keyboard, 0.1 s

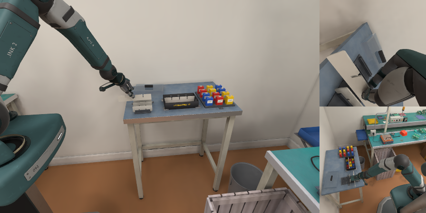R -170 407 855, 42 91 8, -2 -9 100, 0, tips 15 39 124, 16 53 126, 7 44 65. Base. Camera 497, -2 49 87, 100 3 0

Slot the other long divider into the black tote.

B 3 0 0.0
